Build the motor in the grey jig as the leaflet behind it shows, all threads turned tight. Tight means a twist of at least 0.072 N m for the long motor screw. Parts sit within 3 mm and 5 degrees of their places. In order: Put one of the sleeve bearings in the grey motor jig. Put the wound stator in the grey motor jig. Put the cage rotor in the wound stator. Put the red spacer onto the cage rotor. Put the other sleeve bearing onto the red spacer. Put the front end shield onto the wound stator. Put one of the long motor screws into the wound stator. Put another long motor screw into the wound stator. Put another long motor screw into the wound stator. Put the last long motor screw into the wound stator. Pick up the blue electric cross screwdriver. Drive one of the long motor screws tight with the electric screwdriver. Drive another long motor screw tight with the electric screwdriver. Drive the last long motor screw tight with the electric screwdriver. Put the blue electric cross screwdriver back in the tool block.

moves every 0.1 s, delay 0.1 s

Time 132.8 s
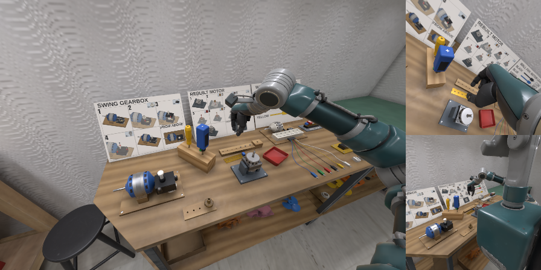C536 R527571357499600504468495595009t514530624i515564625m507544574r490540566l479539560e602552291 E491536

R467490507499482499500
R467490507499482500500
R467491507499482500500
R467491507499481499500e476494519
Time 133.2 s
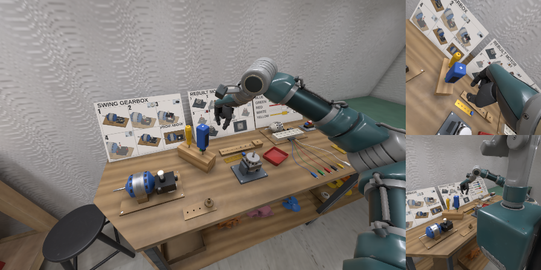C536 R513567361499600502443498582009t514530624i515564625m507544574r490540566l479539560e592550300 E491536

R467492507499482499500e474494519
R468494507499483500500e475497517
R474499505499486500500
R481502504500489500500
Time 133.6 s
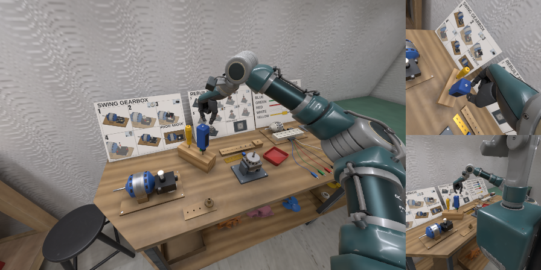C536 R500565364500600500423500564009t514530624i515564625m507544574r490540566l479539560e582548307 E491536

R490502501500494500500
hold
R499499498
hold
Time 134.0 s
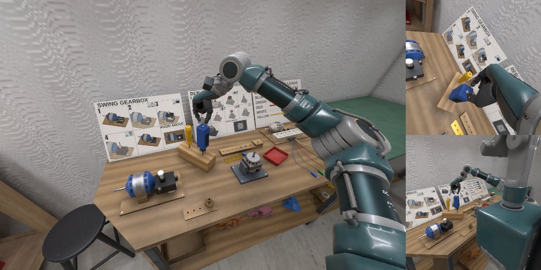C536 R498565365500600500421500562009t514530624i515564625m507544574r490540566l479539560e580548309 E491536

hold
hold
hold
R498500498
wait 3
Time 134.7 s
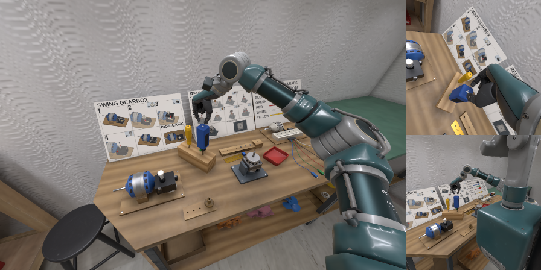C536 R498565365500600500421500562009t514530624i515564625m507544574r490540566l479539560e580548309 E491536

Rt501499500i500502500m499499501
Rt500490502i500513502m499500512r500500503l500500501
Rt500475502i502527502m498509532r499501525l501498514
Rt500467500i502534499m498538546r496526550l499510538
Rt501469497i504525498m497559537r496557550l494542546
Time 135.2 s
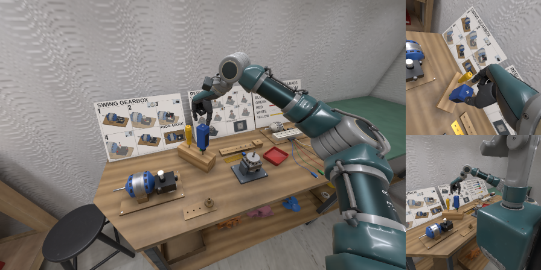C536 R498565365500600500421500562050t515507626i517590627m504554608r489542594l480537578e580548309 E491536

Ri504516497m500551517r499558528l492564527
Rr501535507l495550505
Rt500497499i502503499m501509499r501516498l499526493
Rr500509498l500509495
